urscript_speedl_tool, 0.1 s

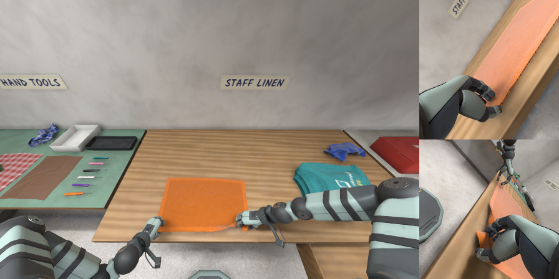R 164 713 210, 0 100 0, -98 0 22, 37, tips 12 17 104, 17 66 105, 3 66 105, -10 63 102. L -218 716 200, 2 98 18, -18 18 -97, 21, tips 12 -23 104, 18 -56 105, 3 -56 105, -11 -56 102. Base. Head 0 42. Camera 1536, 0 67 74, 100 0 0

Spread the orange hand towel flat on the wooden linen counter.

speedl(in_tool([0.017, -0.011, -0.001, 0.00, 0.00, 0.00]), a=5) # right
rq_move(112) # right
set_thumb([-0.001, -0.024, 0.000]) # right
set_index([0.001, 0.011, -0.001]) # right
set_middle([-0.003, 0.013, 0.000]) # right
set_ring([0.000, 0.017, 0.000]) # right
speedl(in_tool([0.005, 0.028, -0.009, -0.05, 0.01, 0.04]), a=5) # left
rq_move(168) # left
set_thumb([0.000, 0.000, 0.000]) # left
set_index([0.000, 0.000, 0.000]) # left
set_middle([0.000, 0.000, 0.000]) # left
set_ring([0.000, 0.000, 0.000]) # left
set_base([0.000, 0.000, 0.00])
set_head([0.00, 0.00])
